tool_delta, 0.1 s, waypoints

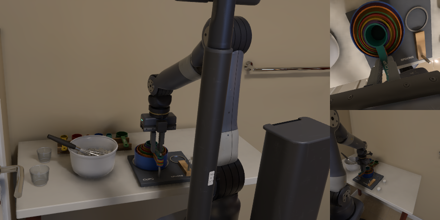R 11 549 1109, 0 100 -1, 95 0 31, 15. Base. Camera 1491, 2 35 94, 100 -7 0

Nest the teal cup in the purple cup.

R500499499500500500510 B500500500
